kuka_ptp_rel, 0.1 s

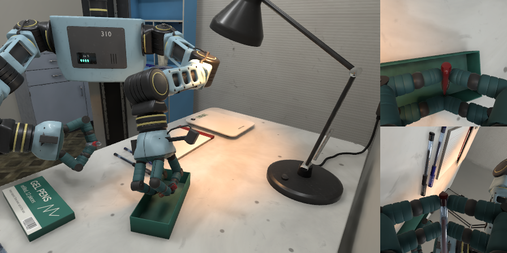R joints 67 3 -64 33 129 -84 -120, 527 84 78, -37 87 -32, -50 10 86, 2, tips 19 -9 107, 19 9 107, -19 9 107, -19 -9 107. L joints 72 30 -72 67 -129 76 13, 676 234 33, 43 13 -90, 84 -41 34, 4, tips 19 12 108, 19 -8 108, -19 -5 107, -19 5 107. Torso joints 548. Camera 1057 243 341, -92 10 -38, 9 100 3

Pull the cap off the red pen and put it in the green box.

R: GRIP(0.0)
L: PTP_REL {A1 -0.31, A2 -0.10, A3 -0.12, A4 -0.29, A5 -0.15, A6 -0.46, A7 0.02}
L: GRIP(0.0)
